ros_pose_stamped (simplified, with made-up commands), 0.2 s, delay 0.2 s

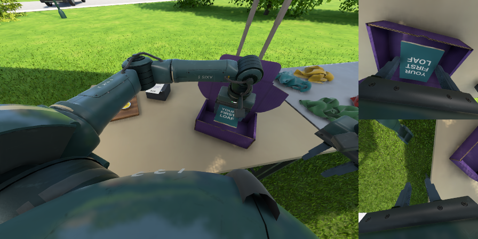R 358 -234 163, 0 0 -100, 65 76 0, 36. L 497 2 109, 21 -1 -98, 0 100 -1, 90. Base. Head 26 49. Camera 100 34 466, 59 29 -75, 44 -90 0
right_pose: {position: {x: 0.3583, y: -0.2343, z: 0.1628}, orientation: {x: -0.346, y: -0.938, z: -0.001, w: 0.002}}
right_gripper: {position: 0.0359}
left_pose: {position: {x: 0.4968, y: 0.0019, z: 0.1090}, orientation: {x: -0.001, y: 0.994, z: -0.003, w: 0.106}}
left_gripper: {position: 0.0897}
base: {forward: 0.0000, left: 0.0000, turn_left: 0.000}
head: {pan: 0.451, tilt: 0.850}

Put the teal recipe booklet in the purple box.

right_pose: {position: {x: 0.3584, y: -0.2344, z: 0.1625}, orientation: {x: -0.346, y: -0.938, z: -0.001, w: 0.002}}
left_pose: {position: {x: 0.5046, y: 0.0023, z: 0.0456}, orientation: {x: -0.001, y: 0.994, z: -0.002, w: 0.106}}
left_gripper: {position: 0.0875}
base: {forward: 0.0000, left: -0.0002, turn_left: 0.000}
